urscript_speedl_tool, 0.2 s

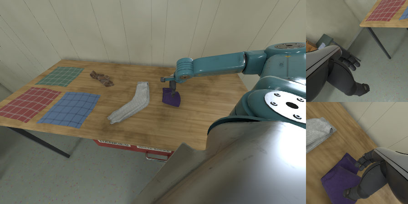R 114 439 484, 0 100 -5, 3 5 100, 64, tips 15 7 125, 21 86 125, 4 87 125. L -572 364 -43, 1 100 0, 89 -1 -46, 50, tips 15 -14 124, 21 -79 125, 4 -79 125. Base. Head -45 48. Camera 1316, 0 74 67, 100 0 0

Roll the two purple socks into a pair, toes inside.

speedl(in_tool([-0.005, -0.049, 0.028, -0.20, 0.00, 0.14]), a=5) # right
rq_move(65) # right
set_thumb([0.000, -0.016, 0.000]) # right
set_index([0.000, 0.014, 0.000]) # right
set_middle([0.000, 0.014, 0.000]) # right
speedl(in_tool([0.000, 0.000, 0.000, 0.00, 0.00, 0.00]), a=5) # left
rq_move(122) # left
set_thumb([0.000, 0.000, 0.000]) # left
set_index([0.000, 0.000, 0.000]) # left
set_middle([0.000, 0.000, 0.000]) # left
set_base([0.000, 0.000, 0.00])
set_head([0.00, 0.00])
